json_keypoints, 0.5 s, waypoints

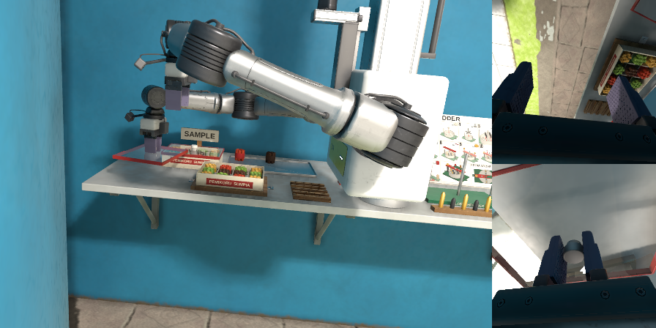R 640 -313 101, 0 1 -100, -19 -98 -1, 23. L 513 -71 286, 0 0 -100, 0 -100 0, 94. Base. Camera 292 997 407, 2 -97 -24, -100 -4 8
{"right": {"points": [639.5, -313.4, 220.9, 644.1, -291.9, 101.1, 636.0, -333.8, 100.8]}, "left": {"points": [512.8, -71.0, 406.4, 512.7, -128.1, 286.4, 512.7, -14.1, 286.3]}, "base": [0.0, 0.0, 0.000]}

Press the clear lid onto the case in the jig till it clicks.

{"right": {"points": [526.1, -316.0, 219.2, 534.0, -305.9, 99.5, 519.9, -320.0, 99.0]}, "left": {"points": [512.9, -70.9, 406.4, 513.0, -128.0, 286.4, 512.9, -14.0, 286.4]}, "base": [-0.2, 0.0, 0.000]}
